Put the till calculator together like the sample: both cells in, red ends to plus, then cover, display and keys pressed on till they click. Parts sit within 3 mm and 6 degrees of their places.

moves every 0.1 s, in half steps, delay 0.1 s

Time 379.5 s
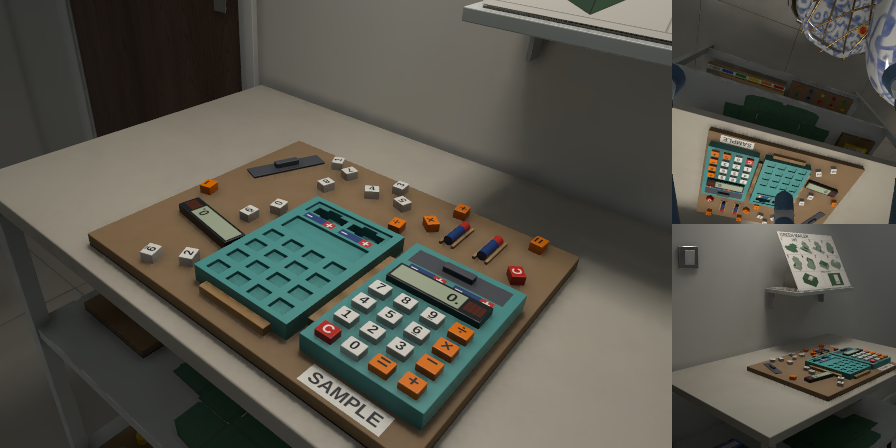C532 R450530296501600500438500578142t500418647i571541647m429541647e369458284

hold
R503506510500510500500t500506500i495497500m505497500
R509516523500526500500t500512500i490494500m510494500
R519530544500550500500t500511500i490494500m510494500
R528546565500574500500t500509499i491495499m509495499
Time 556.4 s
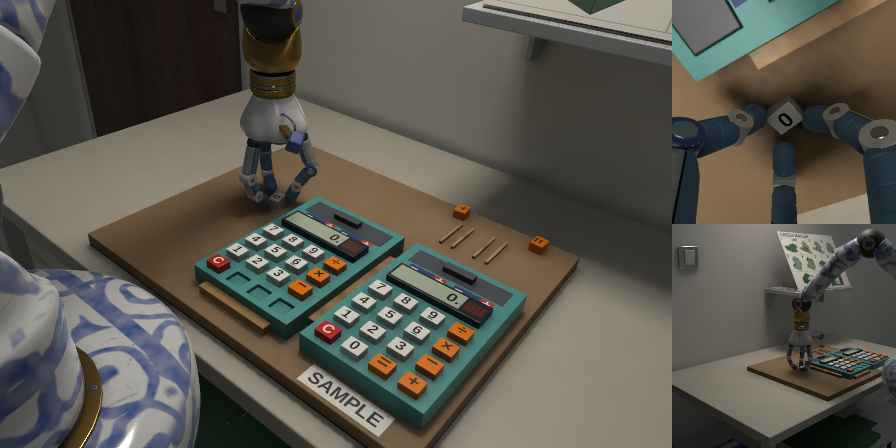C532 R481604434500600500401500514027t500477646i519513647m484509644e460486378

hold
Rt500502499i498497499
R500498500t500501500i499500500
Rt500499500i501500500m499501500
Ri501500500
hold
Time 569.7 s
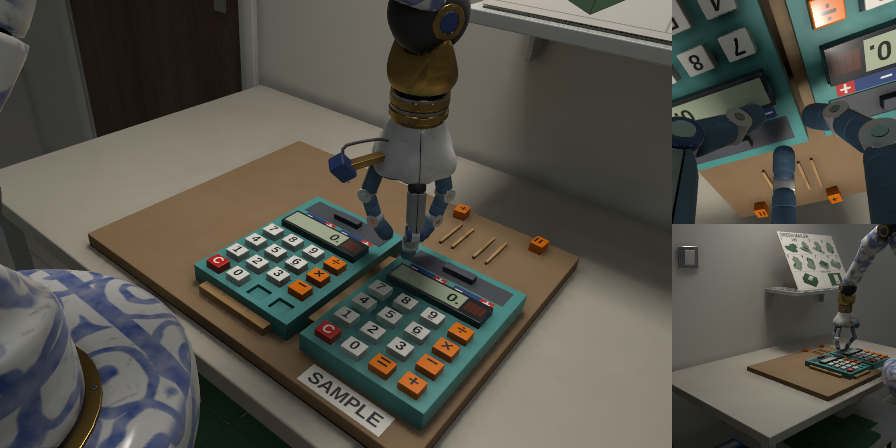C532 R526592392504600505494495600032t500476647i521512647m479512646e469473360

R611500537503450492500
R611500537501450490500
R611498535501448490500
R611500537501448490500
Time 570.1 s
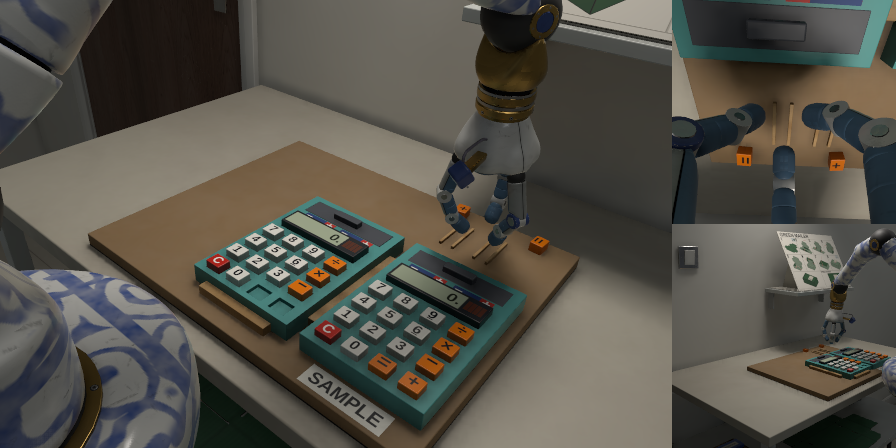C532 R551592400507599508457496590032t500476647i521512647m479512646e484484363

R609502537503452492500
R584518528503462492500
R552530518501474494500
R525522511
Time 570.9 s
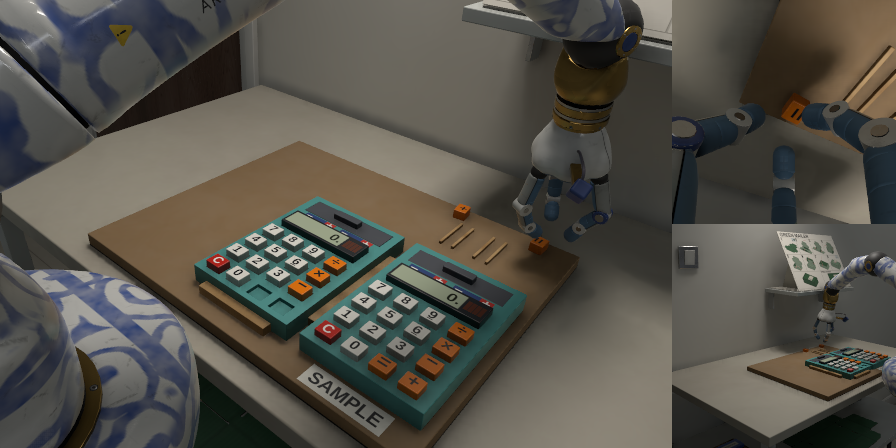C532 R574596407510599512428499569032t500476647i521512647m479512646e502504363

R498518500
R498534500
R500536500
R500526502
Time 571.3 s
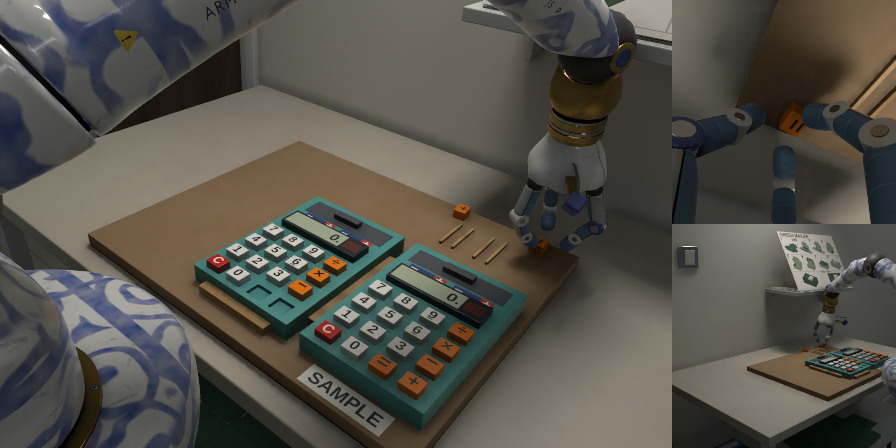C532 R573601407510599512428499569032t500476647i521512647m479512646e502505363

R500514502
hold
hold
R502500498t500505500i496498500m504498500
R502502496
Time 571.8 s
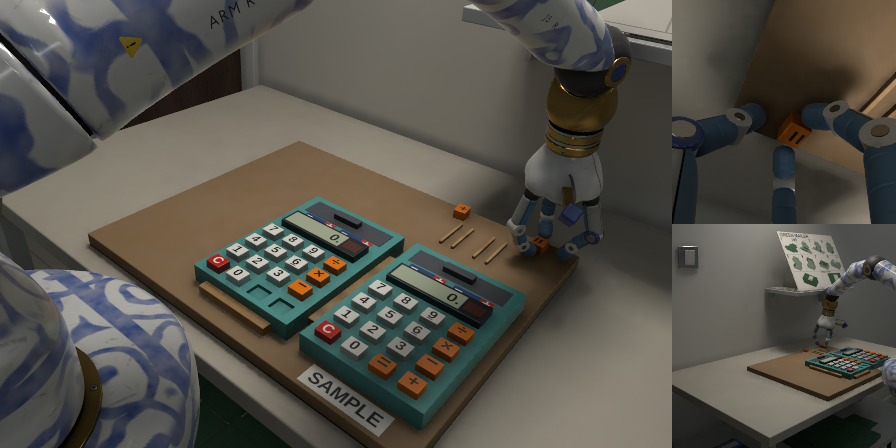C532 R573604407510599512428499569032t500476647i521512647m479512646e503507364

Rt500501500i498499500m501499500
Rt500503498i494496497m505497497
R500500498t500503498
R496496497t500504499i494496498m506497498
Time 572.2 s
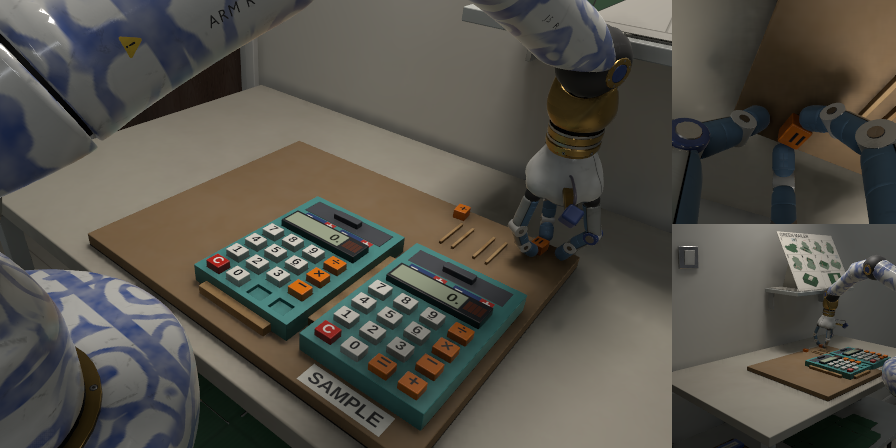C532 R574604407510599512428499569025t500480646i518511647m482510646e503507364

R489494491
R482496486
R480502484e484478502
R482502486
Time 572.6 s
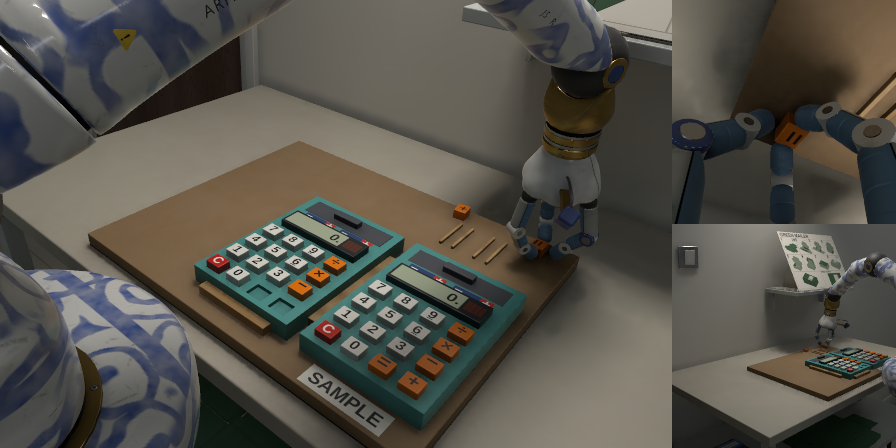C532 R571603405510599512428499569021t500483645i517508646m483508646e502504363

R491502491t500498501i499502500m501502501
hold
Rt500498501m502502501
Ri498502500
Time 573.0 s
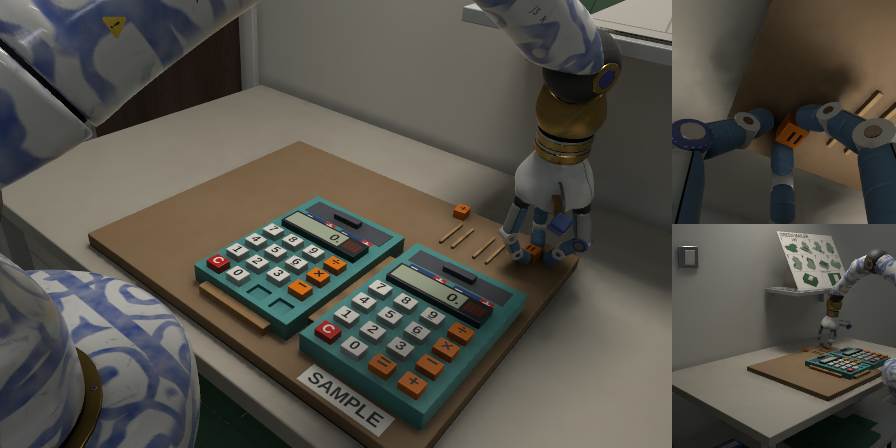C532 R569604403510599512428499569023t500482646i518509647m482509647e500501363

R498500500t500496501i501503500m500503500
Rt500494500i503504500m497504499
R500498500i504504500m497504499
Rm497502499
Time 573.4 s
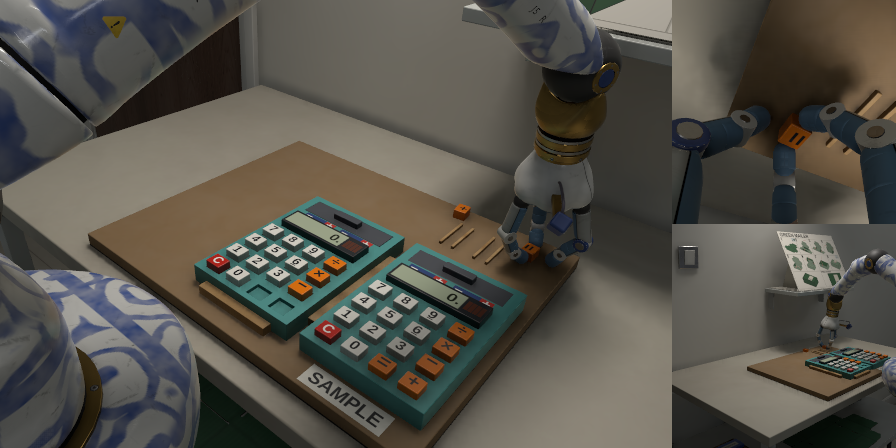C532 R569604403510599512428499569028t500478647i519511647m481512647e500501363

Ri502501500m499500500
Ri500499500m499499500
Rm500499500
Rm500499500
Ri500499500
R498498504496500502500
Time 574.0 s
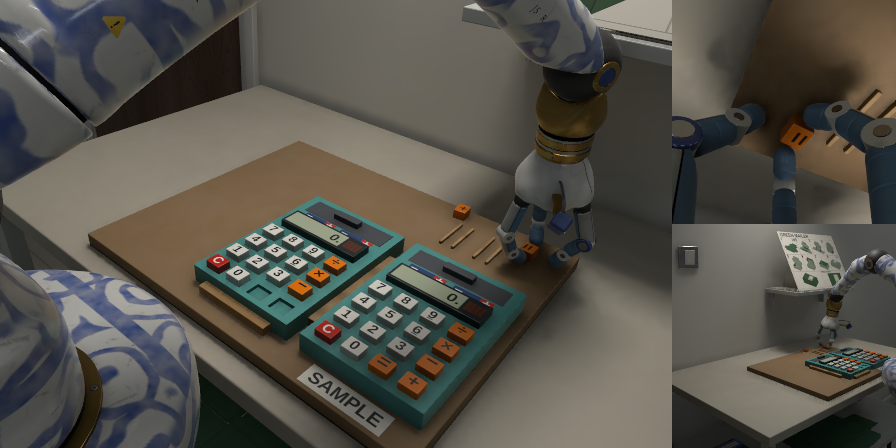C532 R569604403510599512428499569033t500476646i521513647m479513647e500501363

R497496506493500505500
R495498507493500507500
R495498507493500507500
R495500507491498507500
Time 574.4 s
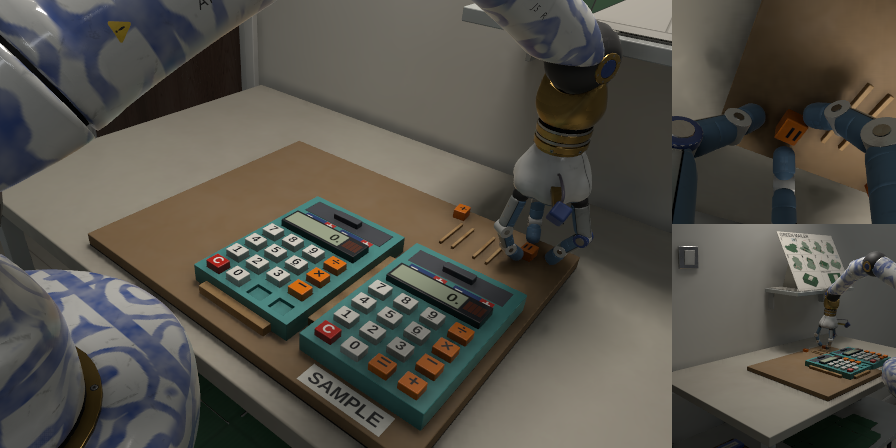C532 R568603404506600507428499569033t500476646i521512647m479512647e500504365

R493500509491498505500
hold
hold
R500498500500500502500
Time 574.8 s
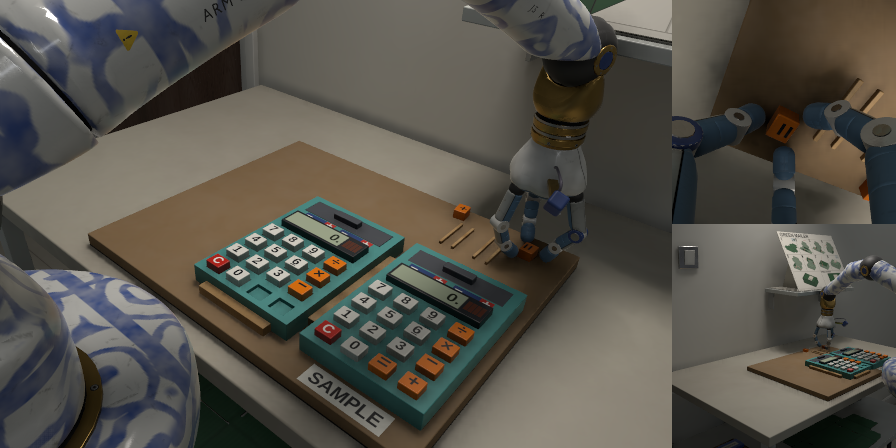C532 R567603405503600502427501569033t500476646i521512647m479512647e501507367

hold
hold
R498502500t500502500i497498500m502499500
R496502502t500504500i495497500m504498500
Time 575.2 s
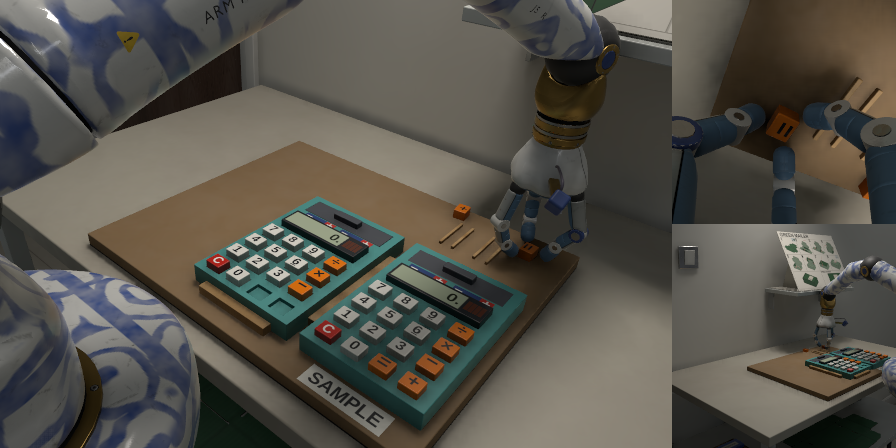C532 R567603405502600502427500569033t500476646i521512647m479512647e501508367

R498502502500498500500t500504500m504498500
Rt500504500i495497500m504497500
Rt500504500i495497500m504497500
Rt500504500i499500500m504497500
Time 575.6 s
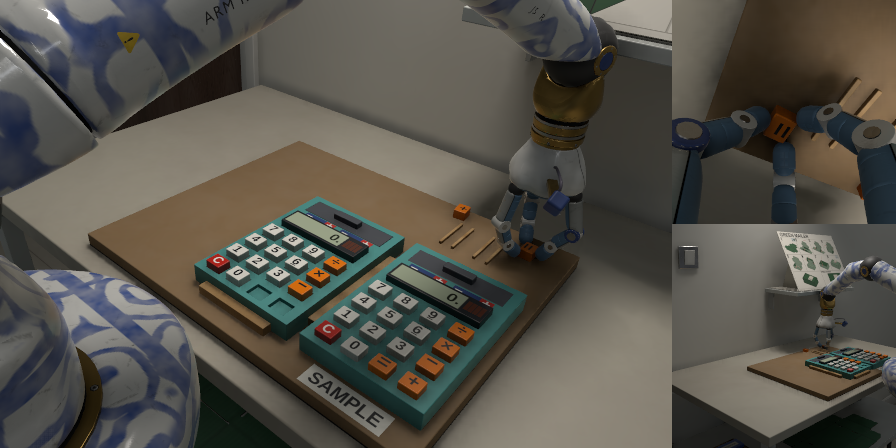C532 R567603406502600502427500568023t500481647i516509647m483510647e501508367

Rt500501499i497498498m502499499
R500496500t500504498i493496496m506497497
R500474500i492495496
R496452498500502500500i493496497
R479448492502510500500
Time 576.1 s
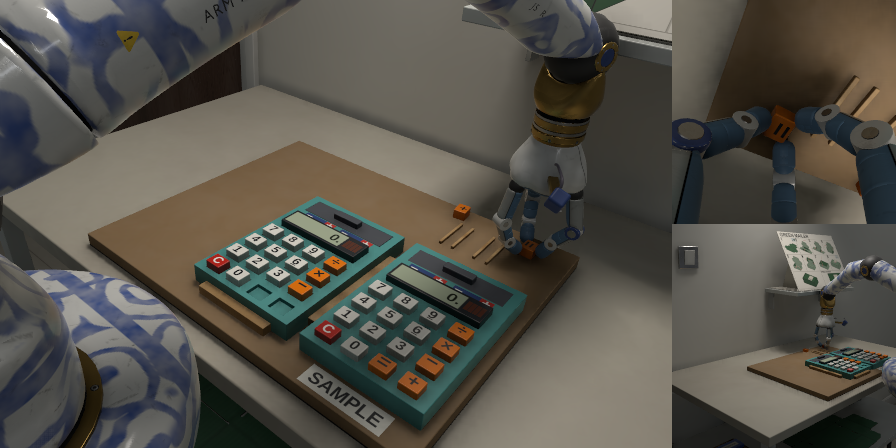C532 R567601406502600502427500568021t500481646i515509647m484509647e501507367

R460456485502522500500i494496497
R428474474502538502500
R401490465502552502500
R389496461502558502500
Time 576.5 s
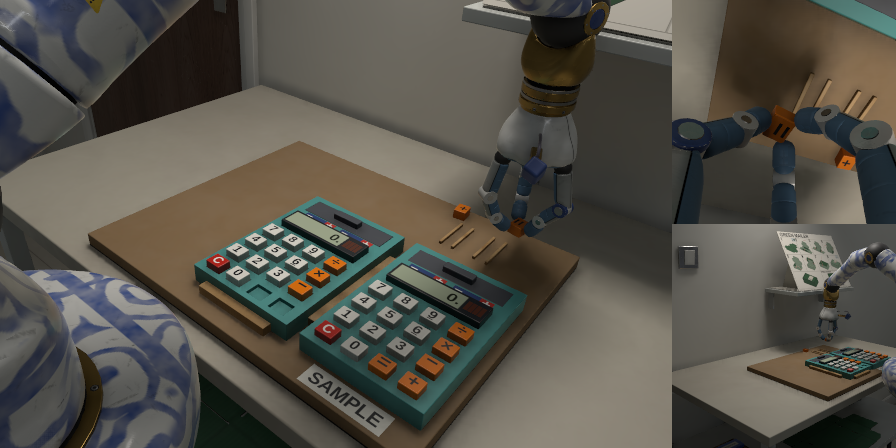C532 R558592402502600504439499579021t500481646i515509647m484509647e493493365

R384498459502560504500t500506498i493496497m506496497
R386500459504560503500t500506497i492495496m507496496e424442487
R389500461504558503500
R387500461503558506500t500506497
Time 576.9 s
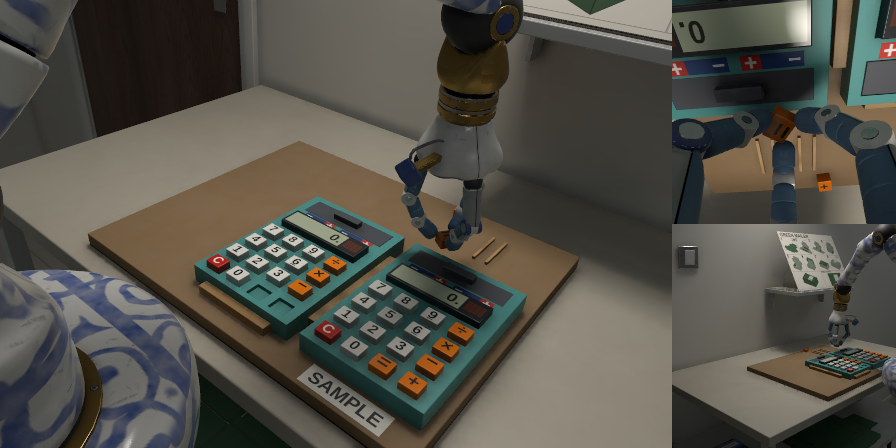C532 R533592394503600506479495598020t500481646i515509647m484509646e476477361

R387500461503558506500
R387500461503560506500
R387500461503560506500
R387500461503558506500
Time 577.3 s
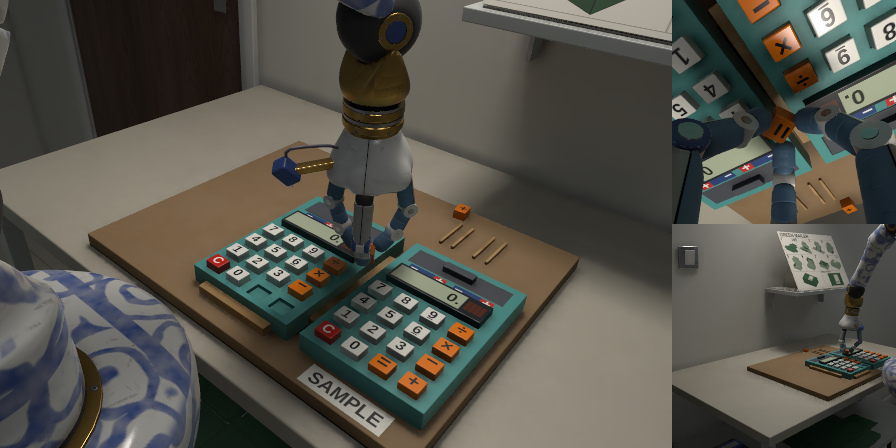C532 R508592385503600508523492597020t500481646i515509646m484509646e461467354

R391500463503556506500
R416504470503544506500
R447508480500528504500
R475516491500514502500
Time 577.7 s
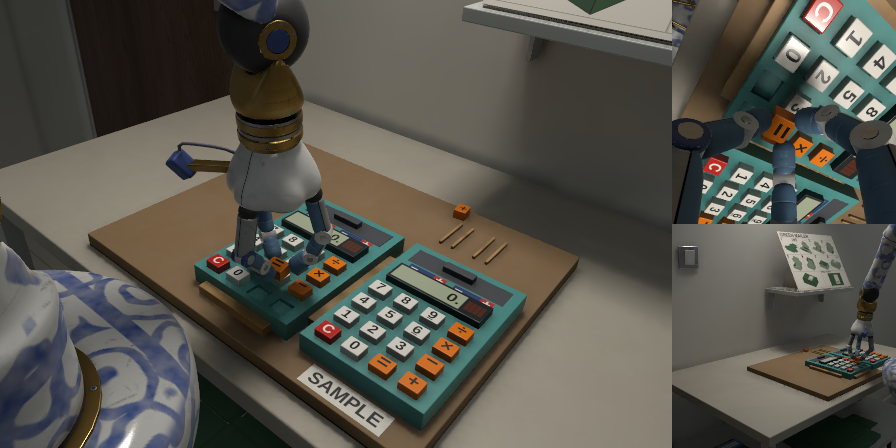C532 R486593377503600509559491580020t500481646i515509646m484509646e450461345

R492520499t500504499i495496498m504497499
R500514500
Rm505497498
Rt500505498
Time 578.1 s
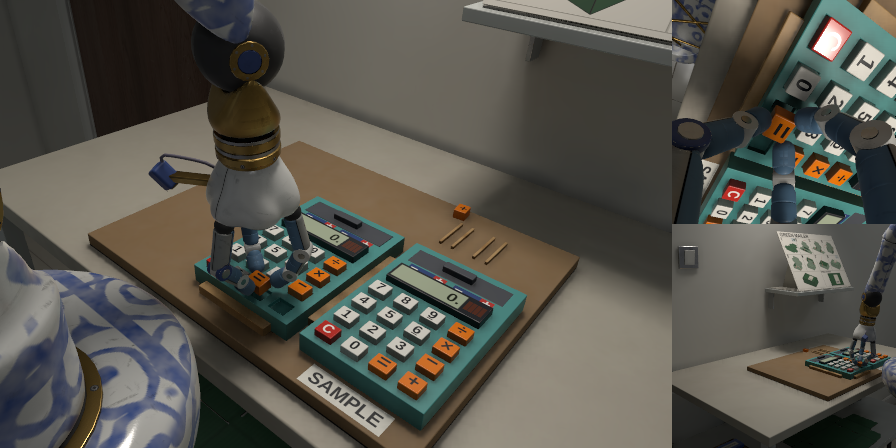C532 R483596375503600509565491576021t500481646i515509647m484509647e450462346

hold
hold
R502502502500500502500
R502506502502500502500
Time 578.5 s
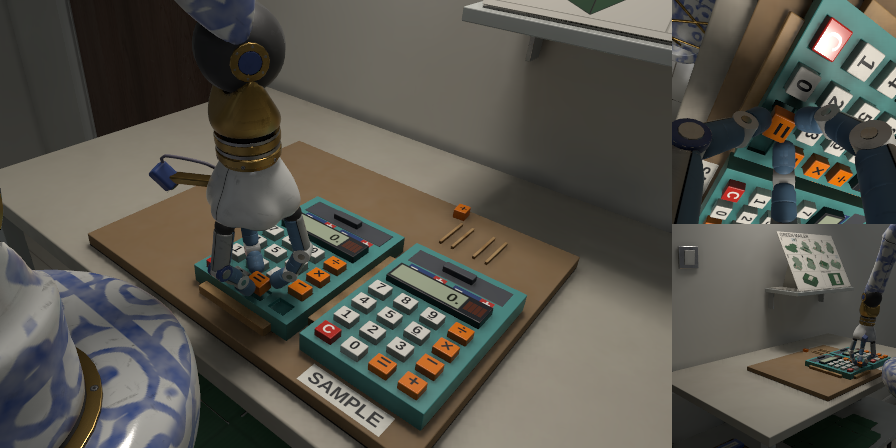C532 R483596375503600509564491576021t500481646i516509647m484509646e450462347

R502508500
R500506498
R500504500498500500500
R500502500494500501500
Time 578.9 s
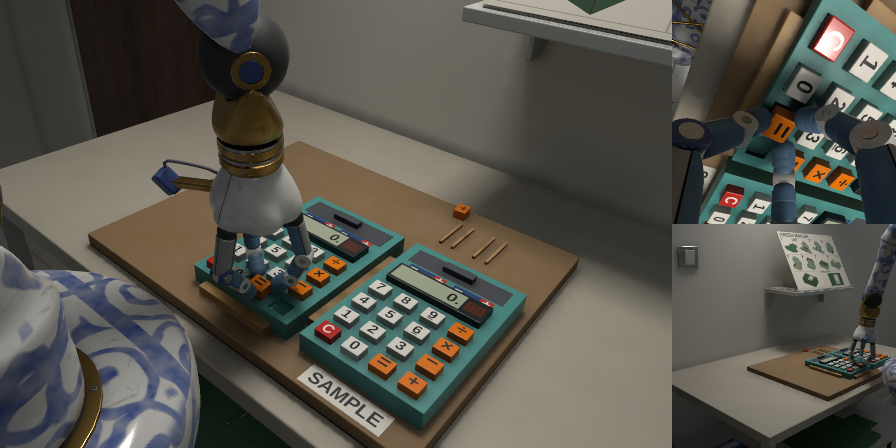C532 R483597376502599510564491576021t500481646i516509647m484509646e452462347

R500502500488500501500
R500504502486500502500e474514537
R500504504490500499500i493495497m504496498
Rt500505498i492494496m505495497
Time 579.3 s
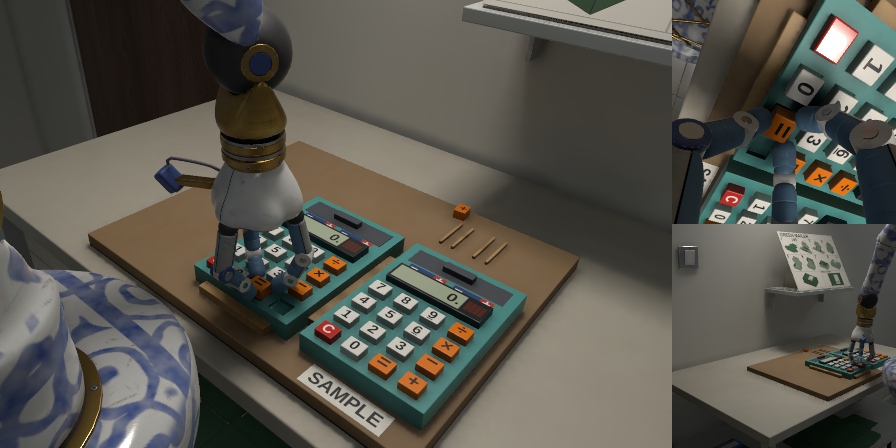C532 R483598376501600503565497576021t500481646i516509647m485509646e449464352

Rt500505498i494495497m504496498
Rm504497498
Rt500504499i496497498m503498499
Rt500501499i499499499m501499499
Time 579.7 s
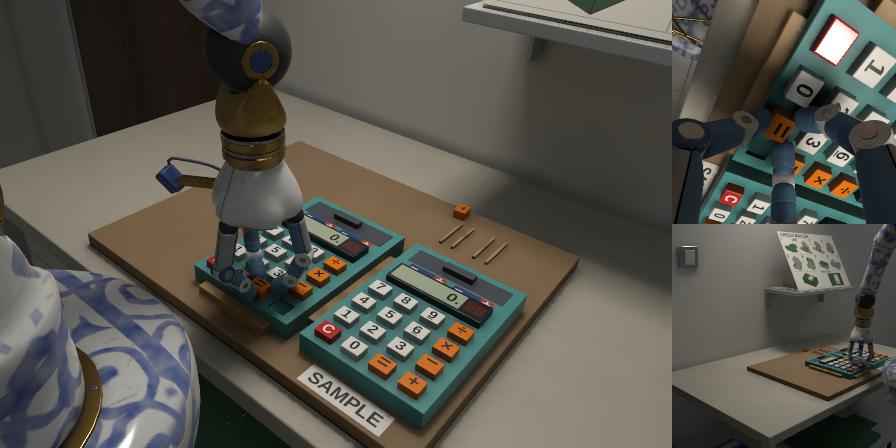C532 R483598376502600501565498576021t500481646i516509647m484509646e447465354

R500502500t500499500i501500500m499500500
Rt500499500i501501500m499501500
Rt500498500i502501500m498501500
R500498500t500498500
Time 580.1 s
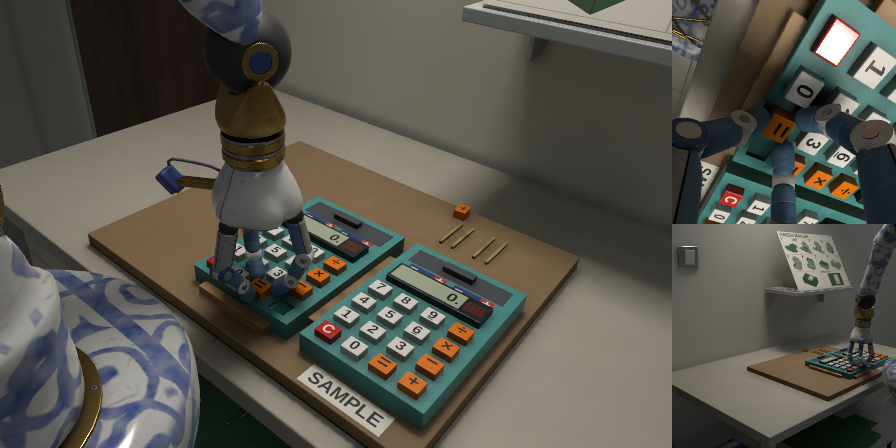C532 R483599376502600501565498576023t500479647i516509647m483509646e448465354

R500494500i503502500m498501500
R500484500t500500499m498501500
R502476496t500501500i503502500m499501500
R505482477498500502500t500501500i501501500
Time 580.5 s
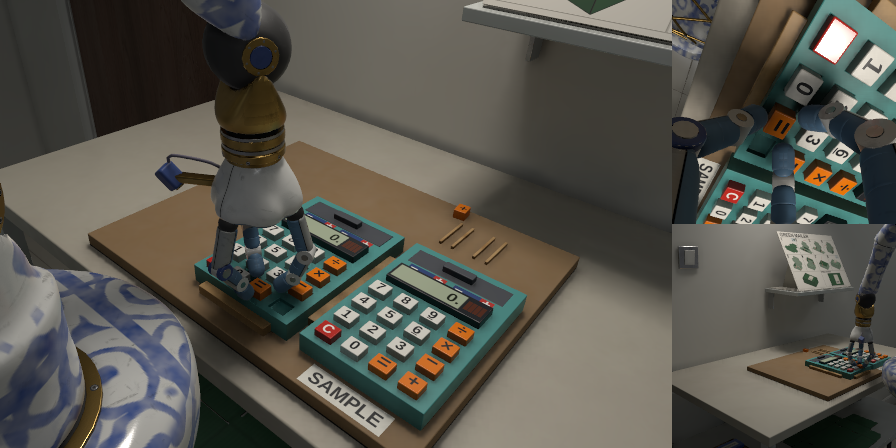C532 R483597376502600501565498576027t500478646i519510647m481510646e447464353

R507494461497500504500t500500501
R507508471498500504500t500499500
R503518490
R500522500
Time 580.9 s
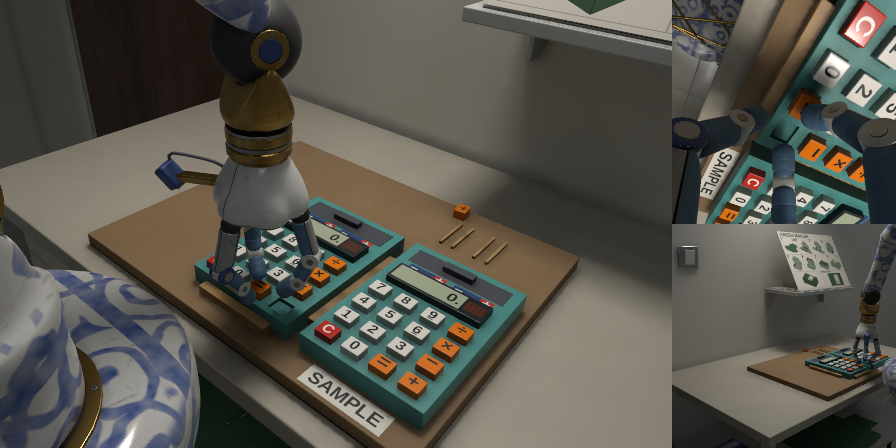C532 R484595370500600500565500576028t500478647i520511647m481511646e448463349

R500520500
R502496498
R502470496
R500470498
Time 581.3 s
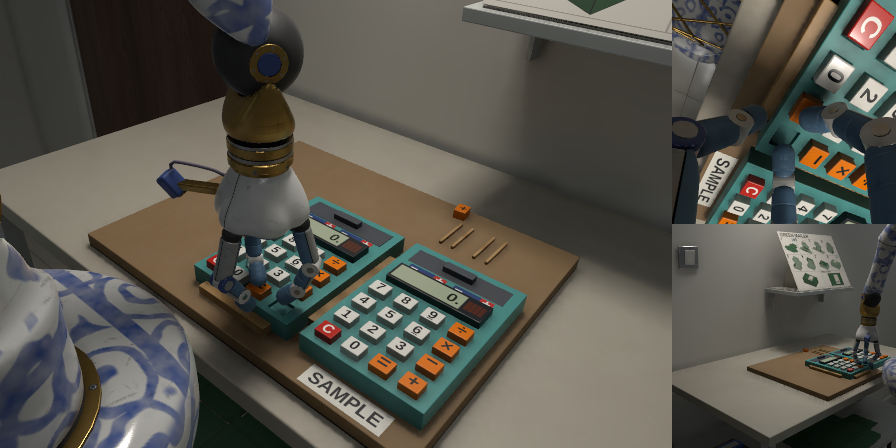C532 R484597370499600501565500576028t500477646i519511646m481511646e450463350

hold
hold
hold
R514494514500510500500t500499500i501501500m498501500
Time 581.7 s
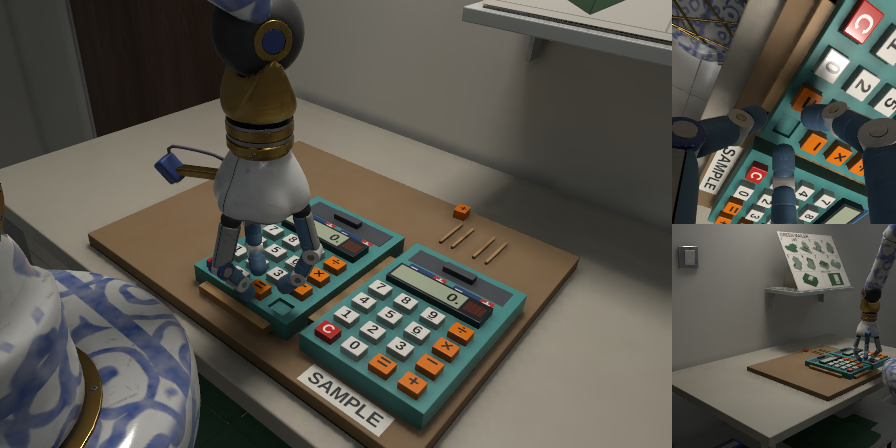C532 R484593370500600500565500576029t500477646i520511647m481511646e447461347

R532490530502522498500
R557492552504536498500
R577498569506548497500
R586500578506556497500
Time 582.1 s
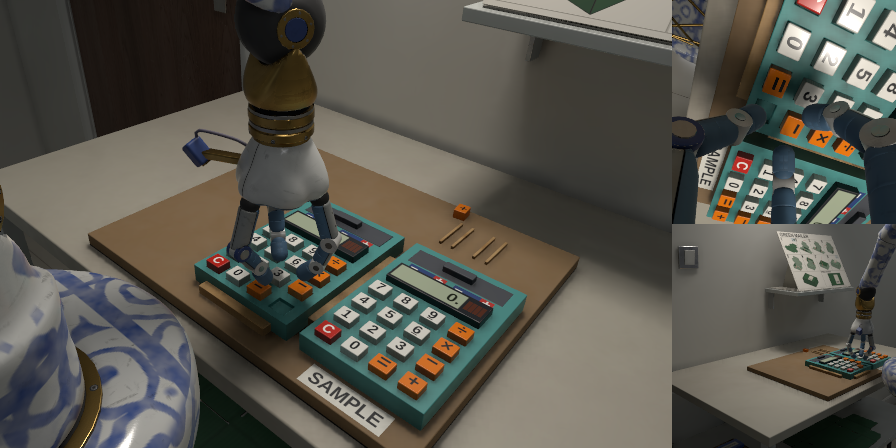C532 R491591377501600501576499565031t500476646i520512647m479511646e448464352

R586500578507556495500
R584498579509556495500e516550567
R586500578510556497500
R586500580510556497500
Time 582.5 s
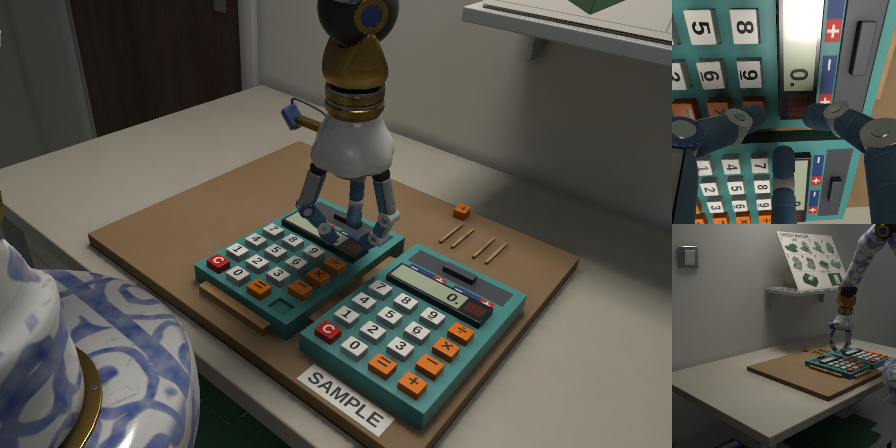C532 R509591394504600505596495528032t500476646i521512647m479512646e452474367

R586500578510556497500
R586498580510556499500
R586498580512556499500
R586500578512556499500
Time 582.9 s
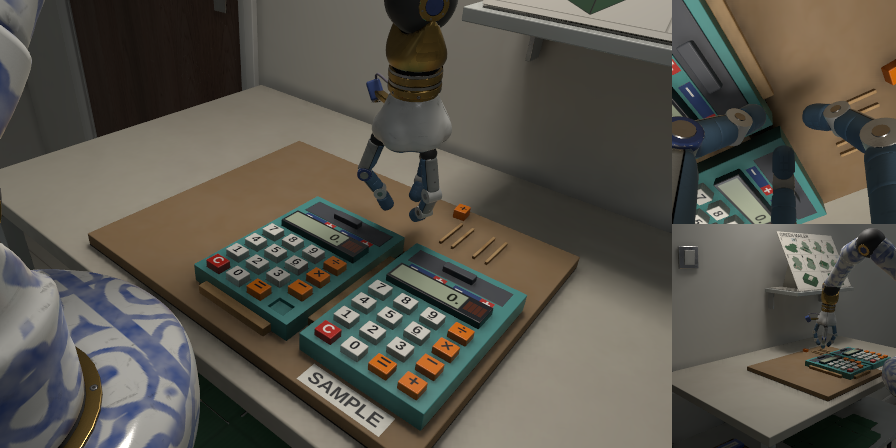C532 R528591412506599508599495486032t500476646i521512647m479512646e459488379

R581502575512554501500
R563518559510542501500e543570523
R543532539508528499500
R522524519506514497500
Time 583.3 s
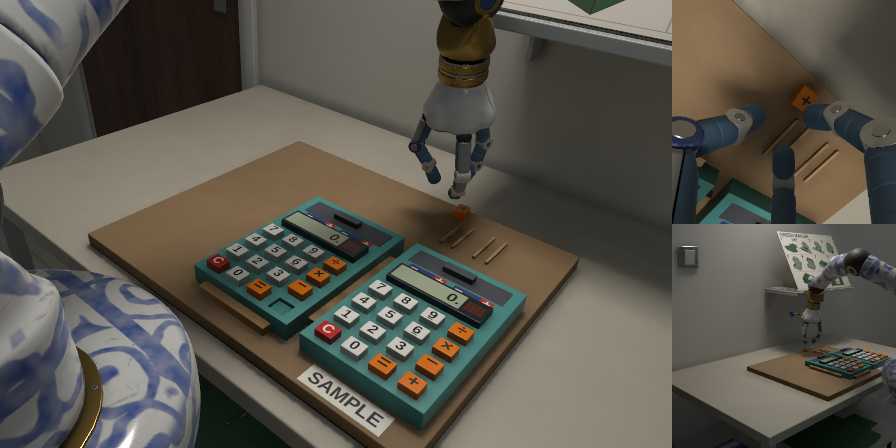C532 R544593427509599511586498450032t500476646i521512647m479512646e470504386

hold
hold
hold
R500500498
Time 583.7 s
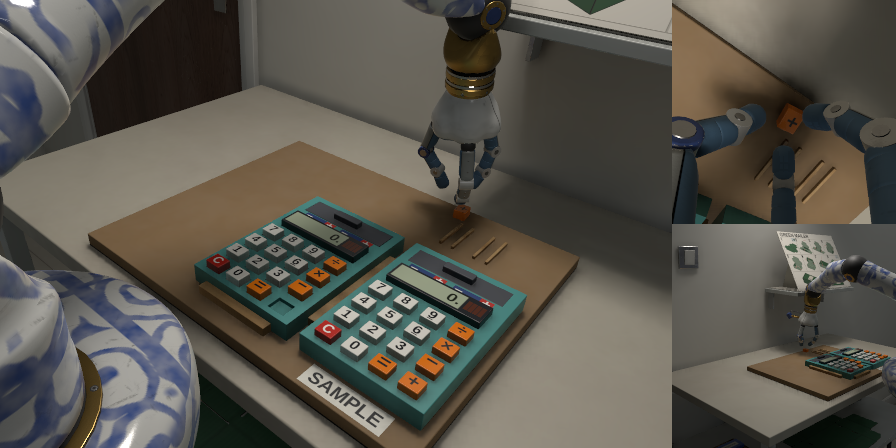C532 R547596430510599513583499444032t500476646i521512647m479512646e472507387

R497500494
R497506494
R497514494
R500524498
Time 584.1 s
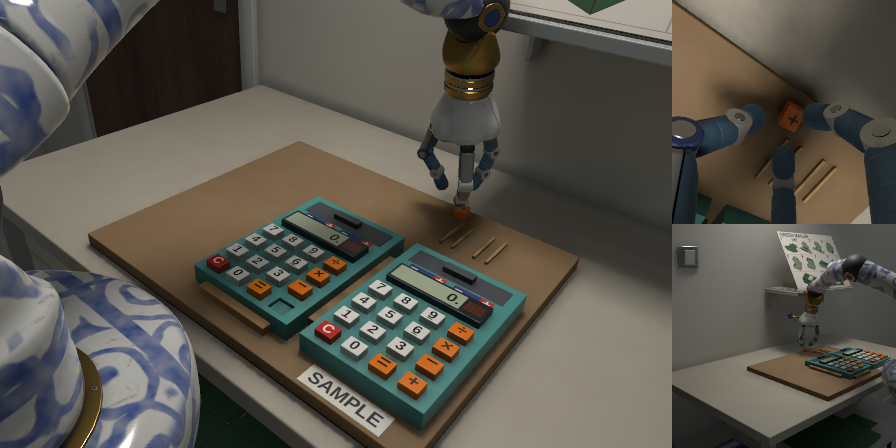C532 R547597429511599513583498444032t500476646i521512647m479512646e471507387

R502528502
R502528504
R502522502
R502510502
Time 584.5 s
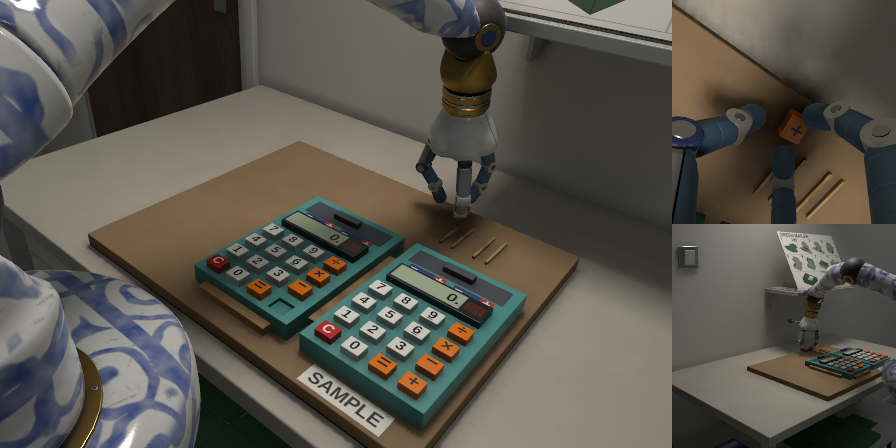C532 R547603429511599513583498444032t500476646i521512647m479512646e472510388

hold
R500500500
hold
Rt500502500i498498500m502499500
R498500500t500505500i496497500m504498500
hold
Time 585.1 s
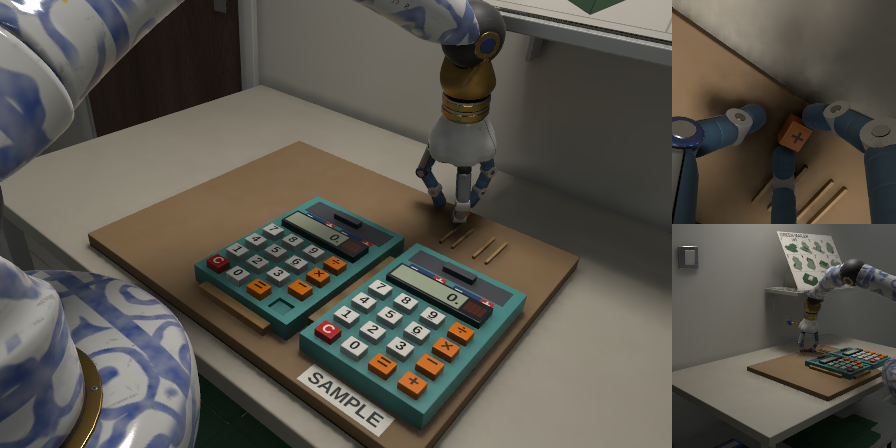C532 R547604429511599513583498444031t500477646i520512647m480511646e473511388

Rt500502499i496498498m503498499
R500500498t500503498i494497497m505497497
R498498498m505498498
R494496499t500503499i494498498m506498498
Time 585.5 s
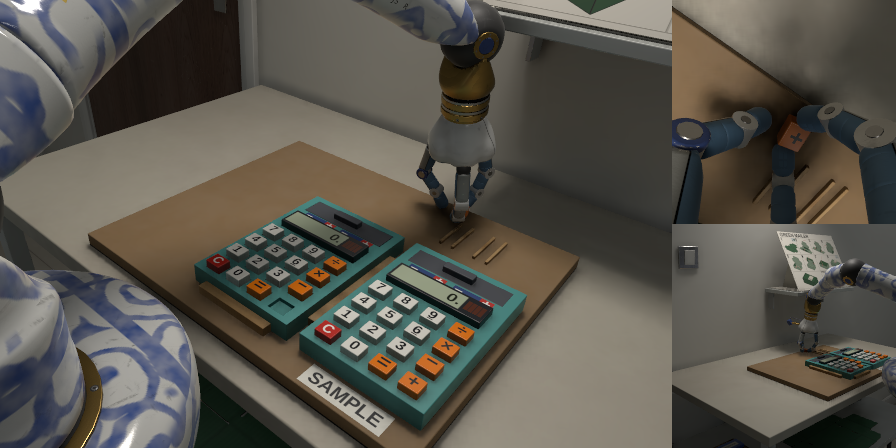C532 R547604429511599513583498444023t500481645i517509646m482509646e473511388

R483496494t500502500
R475498489
R471500489
R475502491
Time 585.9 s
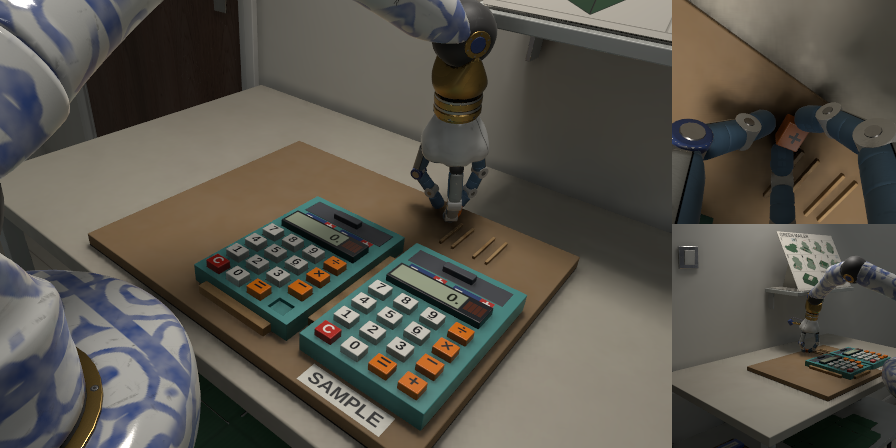C532 R543604428511599513583499444020t500484645i517508646m482508646e470508388

R485502494
hold
hold
hold
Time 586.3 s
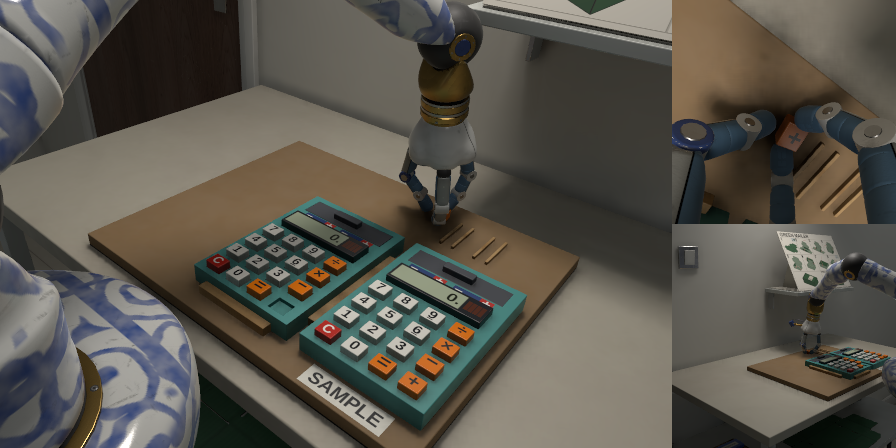C532 R540604427511599513583498444020t500484645i517508646m482508646e467505388

Rt500499500i496499498m505499498
R500498500t500496501i499501500m502501500
Rt500492502i503503501m498503501
Rt500492502i504504501m497504501
Rt500495501i504504501m497504500
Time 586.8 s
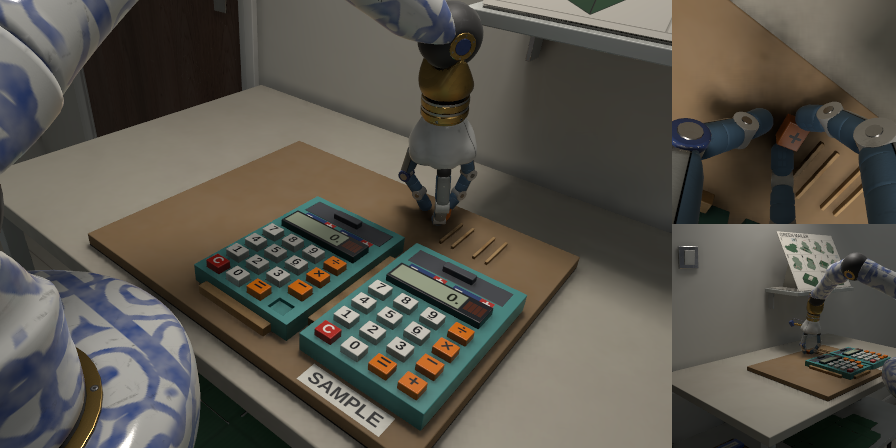C532 R540604427511599513583498444024t500481646i518509646m482509646e467505388

Rm498502500
Ri501501500
hold
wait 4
R502498500498500502500
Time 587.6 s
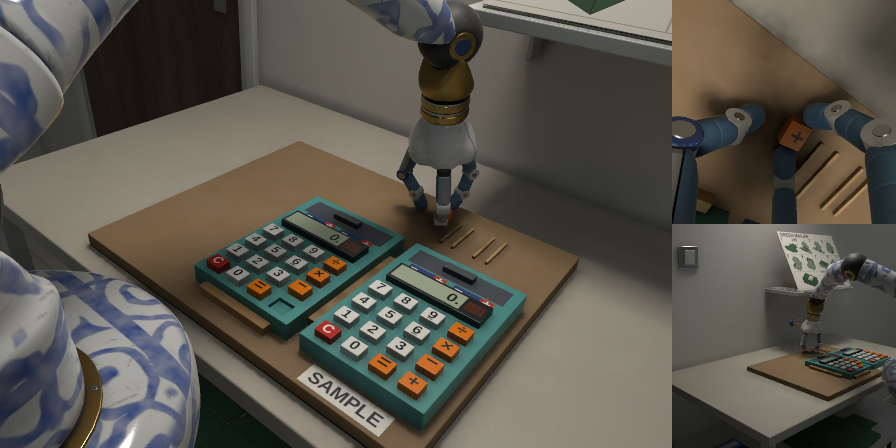C532 R540604427511599513583498444033t500476647i521512647m479513647e467505388

R504498498495500505500
R505498495491498507500
R508498497491498507500
R510498497493498507500
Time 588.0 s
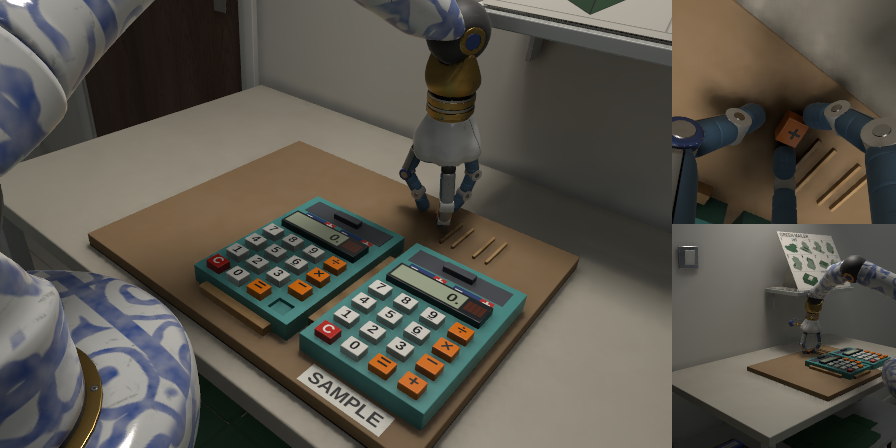C532 R541604426507599508584499445033t500476647i521512647m479513647e469508388

R509500495491498507500
R507500495493498505500
hold
R502500498500500502500
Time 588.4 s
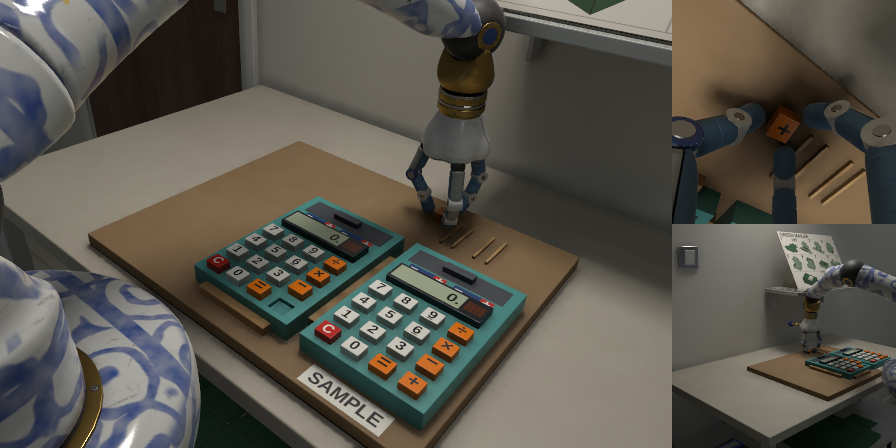C532 R543604425503600503584499446033t500476647i521512647m479513647e473511388

R500500500
hold
Rt500505500i495497500m504497500
R502498500
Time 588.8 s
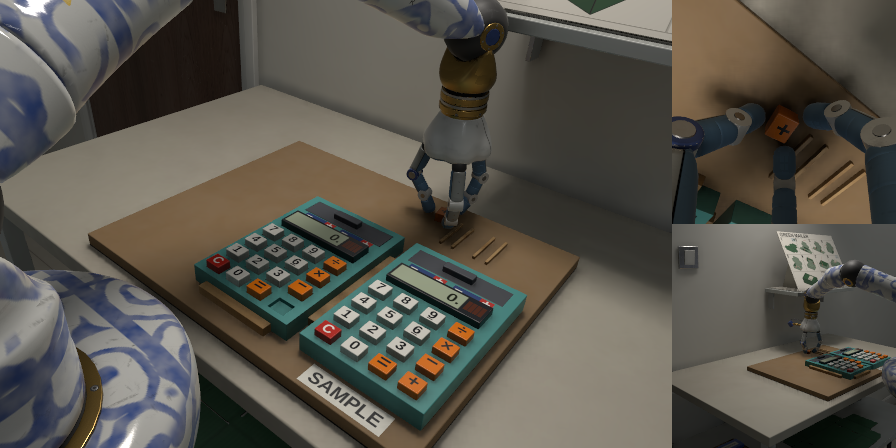C532 R543604425502600503584500446033t500476647i521512647m479512647e474512388

R502498500500502500500t500505500i495497500m504497500
Rt500505500i495497500m505497500
Rt500505500i495497500m505497500
Rt500502499i497498499m503499499
Rt500505497i493496496m507496496
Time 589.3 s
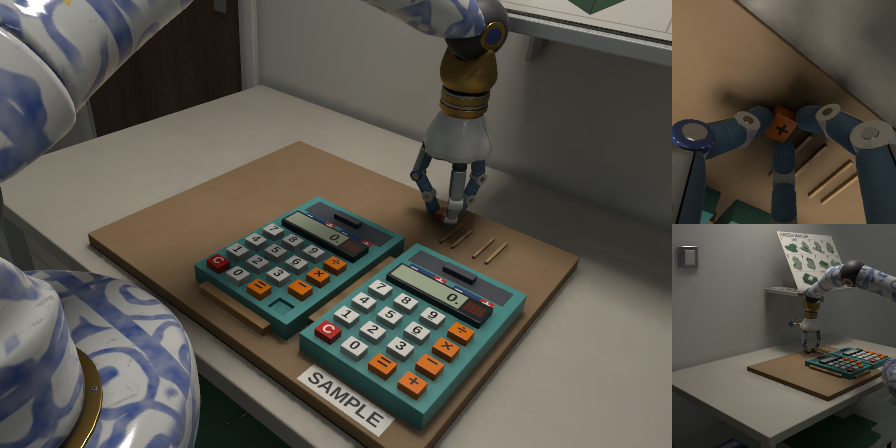C532 R543603425502600503584500445022t500482647i516509648m483510648e474512388

Rt500507496i490495494m509495494
R500486500i491495495
R500462500m508495496
R493448493500494500500
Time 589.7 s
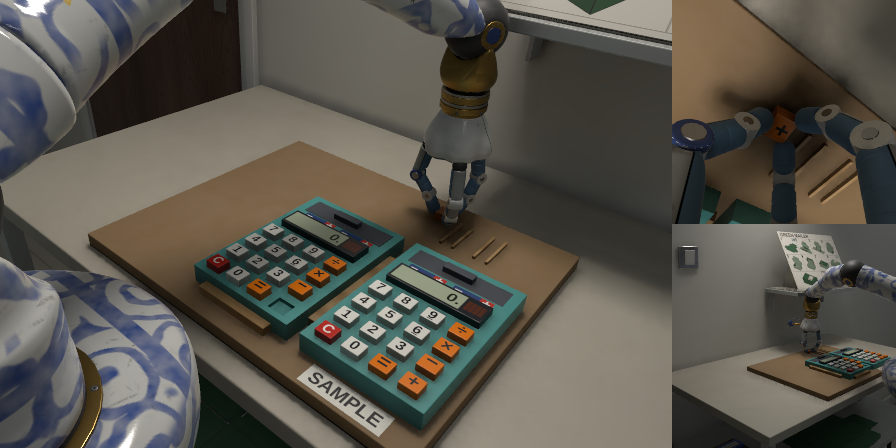C532 R543602425502600503584500445020t500482646i515509647m484509646e474511388

R477450479500484500500e471454491
R459464457502468500500e454436485
R435482431502450500500
R417496415502438500500
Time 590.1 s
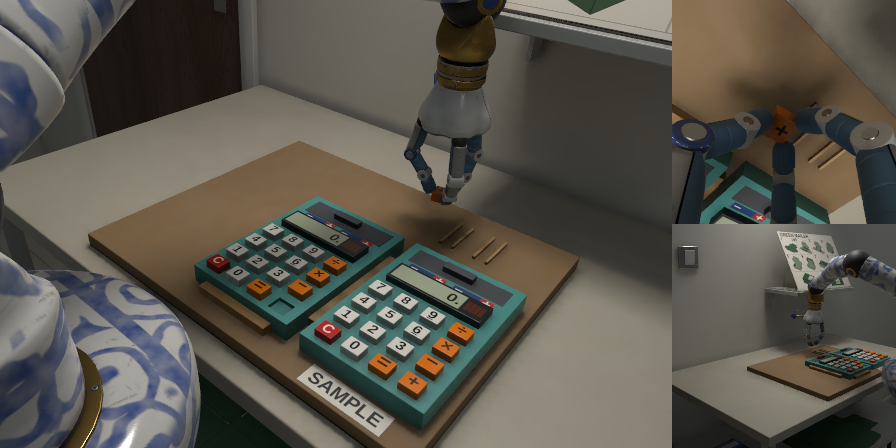C532 R538593420502600505590500457020t500482646i515509647m484509646e468501385

R413500414502434500500
R413500412504432500500
R415500411504434498500
R413500412502434498500e477432426
